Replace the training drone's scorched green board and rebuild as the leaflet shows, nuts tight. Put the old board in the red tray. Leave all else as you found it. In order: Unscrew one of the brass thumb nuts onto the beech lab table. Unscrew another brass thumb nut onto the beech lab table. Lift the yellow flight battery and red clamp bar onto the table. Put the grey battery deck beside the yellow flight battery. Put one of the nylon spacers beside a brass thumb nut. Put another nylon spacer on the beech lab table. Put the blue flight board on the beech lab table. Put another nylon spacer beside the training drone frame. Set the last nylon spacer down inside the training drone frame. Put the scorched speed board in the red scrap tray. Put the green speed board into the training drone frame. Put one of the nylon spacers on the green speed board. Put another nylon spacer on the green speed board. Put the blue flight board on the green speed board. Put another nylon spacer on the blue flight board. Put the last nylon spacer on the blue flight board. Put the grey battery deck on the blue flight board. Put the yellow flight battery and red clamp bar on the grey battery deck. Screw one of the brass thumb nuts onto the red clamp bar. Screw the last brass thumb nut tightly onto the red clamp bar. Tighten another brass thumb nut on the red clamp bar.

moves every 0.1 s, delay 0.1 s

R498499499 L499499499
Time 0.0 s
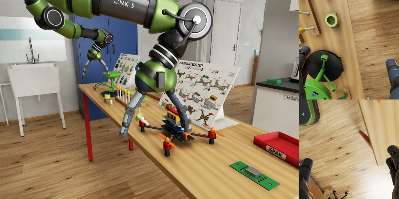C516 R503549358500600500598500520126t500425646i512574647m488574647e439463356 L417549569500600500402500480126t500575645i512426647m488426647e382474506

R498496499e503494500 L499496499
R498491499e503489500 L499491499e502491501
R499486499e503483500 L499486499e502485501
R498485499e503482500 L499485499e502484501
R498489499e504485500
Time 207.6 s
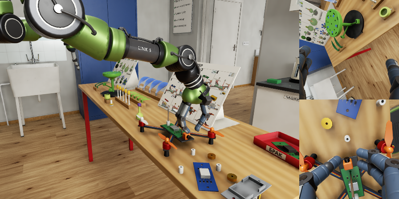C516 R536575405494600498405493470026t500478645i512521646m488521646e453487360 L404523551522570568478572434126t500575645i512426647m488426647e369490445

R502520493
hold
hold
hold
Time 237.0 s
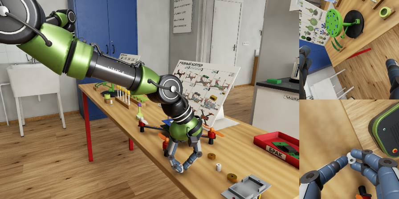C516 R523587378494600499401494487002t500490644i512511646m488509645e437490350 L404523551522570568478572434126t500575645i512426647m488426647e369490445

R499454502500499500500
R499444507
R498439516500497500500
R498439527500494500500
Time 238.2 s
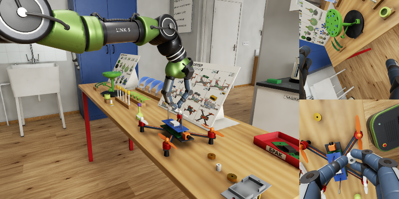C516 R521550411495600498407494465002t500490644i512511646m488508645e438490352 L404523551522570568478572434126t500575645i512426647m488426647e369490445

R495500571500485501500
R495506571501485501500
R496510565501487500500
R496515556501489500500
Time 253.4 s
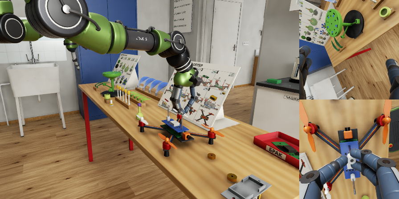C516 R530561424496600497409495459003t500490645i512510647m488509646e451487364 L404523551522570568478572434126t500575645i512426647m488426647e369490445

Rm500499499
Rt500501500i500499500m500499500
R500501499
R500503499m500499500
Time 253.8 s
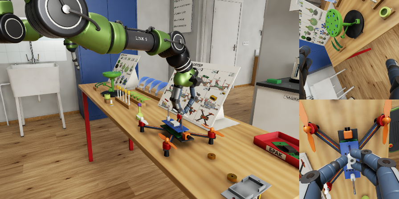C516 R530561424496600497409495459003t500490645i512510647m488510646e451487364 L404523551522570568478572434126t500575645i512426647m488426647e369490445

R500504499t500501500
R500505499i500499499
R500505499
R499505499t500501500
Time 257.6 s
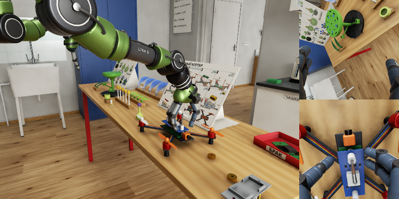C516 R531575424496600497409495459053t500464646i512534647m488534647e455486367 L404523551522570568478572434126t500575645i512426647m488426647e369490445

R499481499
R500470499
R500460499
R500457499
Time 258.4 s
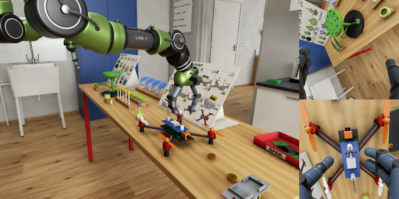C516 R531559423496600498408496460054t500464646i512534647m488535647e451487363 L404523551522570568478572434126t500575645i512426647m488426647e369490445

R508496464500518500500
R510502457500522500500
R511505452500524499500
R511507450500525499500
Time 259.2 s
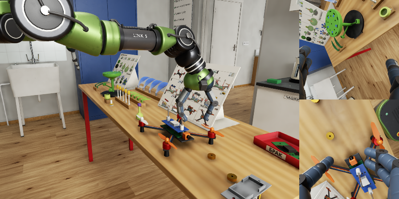C516 R536559400496600500400496502054t500464646i512534647m488535647e447489357 L404523551522570568478572434126t500575645i512426647m488426647e369490445

R511512449499526499500
R511513449499526499500
R511513449499526498500
R511513449499526498500
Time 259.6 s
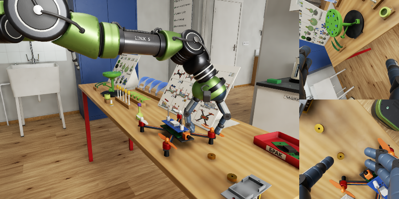C516 R540563384497600501404497528054t500464646i512534647m488535647e447489355 L404523551522570568478572434126t500575645i512426647m488426647e369490445

R511513448499526499500
R512513449499526499500
R512514449499526499500
R512514449499526499500
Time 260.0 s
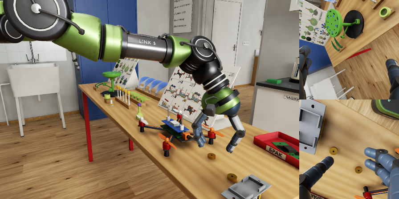C516 R543567369498600501415498553054t500464646i512534647m488535647e449489353 L404523551522570568478572434126t500575645i512426647m488426647e369490445

R511514449499526499500
R510513453499524499500
R509512458499521499500
R507509467499516499500
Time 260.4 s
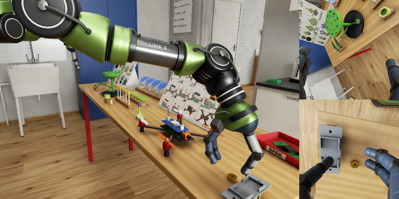C516 R547571354499600501433499574054t500464646i512534647m488535647e455487352 L404523551522570568478572434126t500575645i512426647m488426647e369490445

R505506476499512499500
R502504485
R501501492499504500500
hold
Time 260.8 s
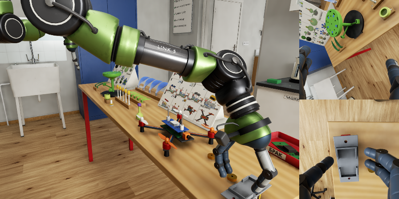C516 R549574345500600500444500583054t500464646i512534647m488535647e459486351 L404523551522570568478572434126t500575645i512426647m488426647e369490445

hold
hold
R500507501
R500514501
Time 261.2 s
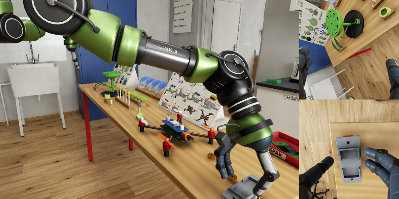C516 R549574345500600499446500584054t500464646i512534647m488535647e460486351 L404523551522570568478572434126t500575645i512426647m488426647e369490445

R500518501
R500517501501500500500
R500512500
R499507500
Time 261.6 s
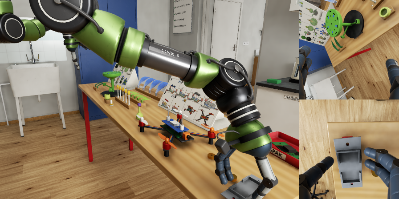C516 R549579345500600499446500584054t500464646i512534647m488535647e463485352 L404523551522570568478572434126t500575645i512426647m488426647e369490445

hold
hold
hold
Rt500505500i500496500m500496500
Rt500512500i500489500m500488500
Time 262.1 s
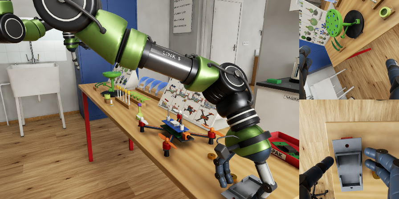C516 R549581345500600500446500584053t500464646i512534647m488535647e464485352 L404523551522570568478572434126t500575645i512426647m488426647e369490445

Rt500504499i500497499m500497499
Rt500503500i500497500m500498500
Rt500505499i500497499m500497499
Rt500508498i500494499m500494499
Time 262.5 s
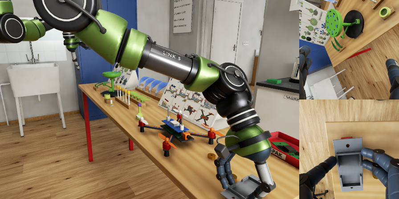C516 R549581345500600500446500584042t500470646i512529647m488529647e464485352 L404523551522570568478572434126t500575645i512426647m488426647e369490445

Rt500508498i500494499m500494499
Rt500508498i500493499m500493499
Rt500508498i500492498
Rt500509498m500492498
Rt500510497i500491498m500491498
hold
R499498500t500512497i500490498m500490498
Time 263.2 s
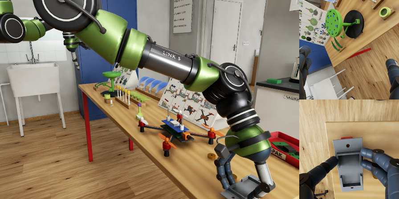C516 R549581345500600500446500584039t500472645i512528646m488528646e464485352 L404523551522570568478572434126t500575645i512426647m488426647e369490445

R500492500
R499486501500499500500
R497479509500495500500
R493477520500489500500
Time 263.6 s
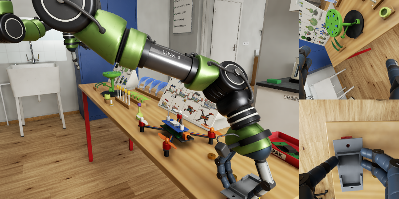C516 R550579345500600500446500584038t500473645i512528646m488528646e463485352 L404523551522570568478572434126t500575645i512426647m488426647e369490445

R490475533500483500500
R487475542500478500500
R486476547500476500500
R485478550500474500500
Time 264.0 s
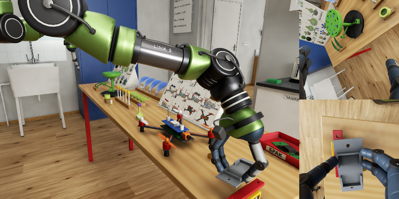C516 R547571355500600500432500573038t500473645i512528646m488528647e454488353 L404523551522570568478572434126t500575645i512426647m488426647e369490445

R485479551500474500500
R485481552501473500500
R485482552501474500500
R485483552501474500500
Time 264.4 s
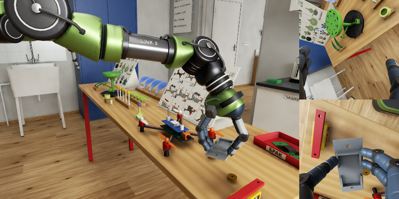C516 R543565370500600499415500552038t500473645i512528646m488528647e448489353 L404523551522570568478572434126t500575645i512426647m488426647e369490445

R485484552501474500500
R484485552501473500500
R485485552501473500500
R485485552501473500500
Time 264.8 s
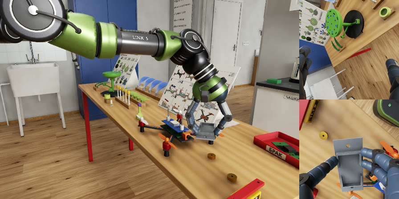C516 R539561386500600499404500527038t500473645i512528646m488528647e445489354 L404523551522570568478572434126t500575645i512426647m488426647e369490445

R485487552500473500500
R485487552501474500500
R485489552501474500500
R485490551501474500500
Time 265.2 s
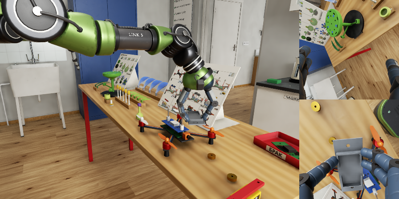C516 R535557400500600499400500503038t500473645i512528646m488528647e445489356 L404523551522570568478572434126t500575645i512426647m488426647e369490445

R485492551501474500500
R485494549500474500500
R487498544501477500500
R489501537501481500500
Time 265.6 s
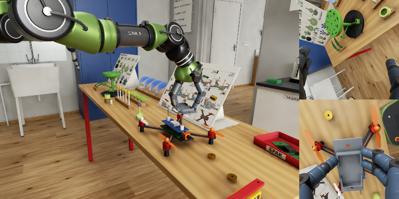C516 R530555418500600499404500473038t500473645i512528646m488528647e447488360 L404523551522570568478572434126t500575645i512426647m488426647e369490445

R492506525501487500500t500512497i500489497m500489497
R495510514
R497509506500496500500
R499506502
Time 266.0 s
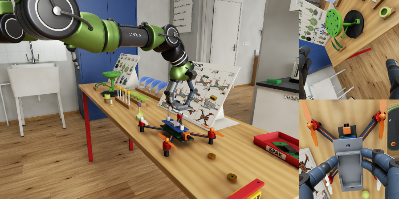C516 R528556426500600500408500460038t500473645i512528646m488528646e448488361 L404523551522570568478572434126t500575645i512426647m488426647e369490445

hold
R499500500501500500500
hold
hold
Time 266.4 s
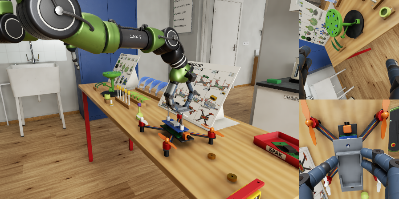C516 R528558426500600500409500459038t500473645i512528646m488528646e448488362 L404523551522570568478572434126t500575645i512426647m488426647e369490445

R499500502500500501500
R498501505500499502500
R497502507
R497503506
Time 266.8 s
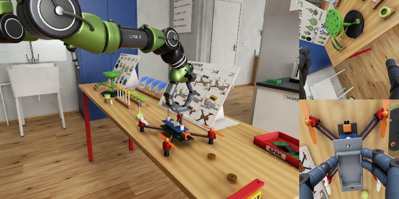C516 R528558427500600500409500459038t500473645i512528646m488528646e448488362 L404523551522570568478572434126t500575645i512426647m488426647e369490445

R498503503
R499503501
R499503500
R499504500
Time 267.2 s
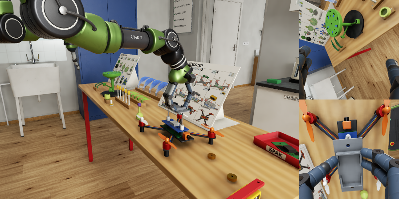C516 R527559429499600500409499458038t500473645i512528646m488528646e449488363 L404523551522570568478572434126t500575645i512426647m488426647e369490445

R499504499
R500505499
R500505499
R500505499
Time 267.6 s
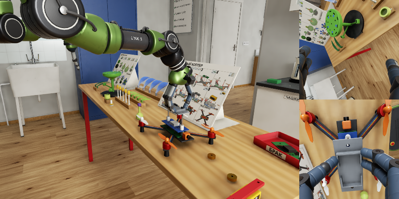C516 R527560429499600500409499458038t500473645i512528646m488528646e449487364 L404523551522570568478572434126t500575645i512426647m488426647e369490445

hold
hold
hold
hold
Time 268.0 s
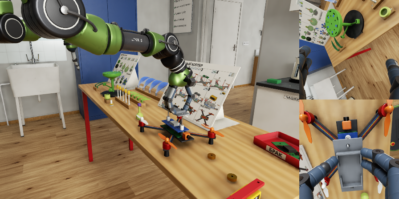C516 R527562429499600500409499458038t500473645i512528646m488528646e450487364 L404523551522570568478572434126t500575645i512426647m488426647e369490445

R499502499
R499504500
R499506500
R499506500
R499505499
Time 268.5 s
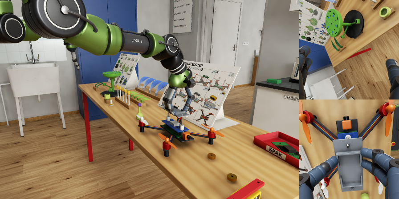C516 R527563429499600500409499458038t500473645i512528646m488528646e450487364 L404523551522570568478572434126t500575645i512426647m488426647e369490445

hold
hold
hold
hold
R500501498500500501500
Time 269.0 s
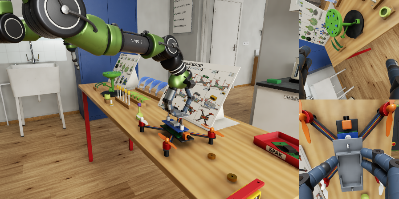C516 R527563429499600500409499458038t500473645i512528646m488528646e450487364 L404523551522570568478572434126t500575645i512426647m488426647e369490445

R500500498500500502500
hold
R501500499
R500500500
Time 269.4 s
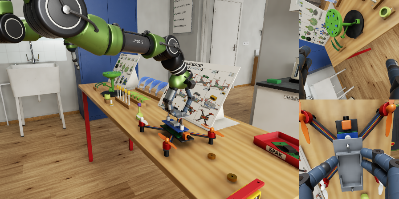C516 R527564429497600500409497458038t500473645i512528646m488528646e451487364 L404523551522570568478572434126t500575645i512426647m488426647e369490445

R499499500
R498499500
R497499499
R497500498
R498500497
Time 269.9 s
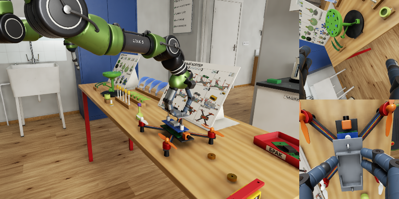C516 R527564429497600500409497458038t500473645i512528646m488528646e451487365 L404523551522570568478572434126t500575645i512426647m488426647e369490445

R499500497
R500500497
R501500497
R501500498
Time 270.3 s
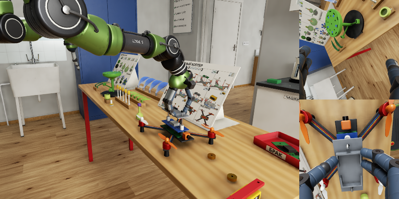C516 R527564429497600500409497458038t500472645i512527646m488527646e450487364 L404523551522570568478572434126t500575645i512426647m488426647e369490445

R501499500
R501499501
R500500500
hold
